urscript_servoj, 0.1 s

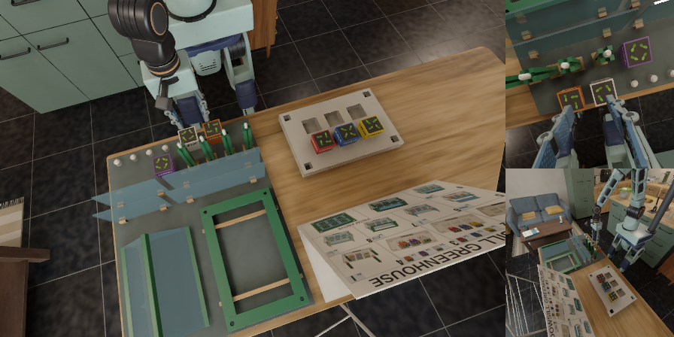R joints -11 17 -30 136 18 30 -33, 345 -90 140, 1 1 -100, 0 -100 -1, 59. Torso joints 415. Base. Camera 749 -22 673, -37 7 -93, 30 95 -4
servoj([-0.1917, 0.2981, -0.5182, 2.3707, 0.3089, 0.5263, -0.5738])
rq_move(146)
set_torso([0.415])
set_base([0.000, 0.000, 0.0000])

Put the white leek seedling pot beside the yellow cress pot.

servoj([-0.0839, 0.3615, -0.4882, 2.3436, 0.3550, 0.4948, -0.6889])
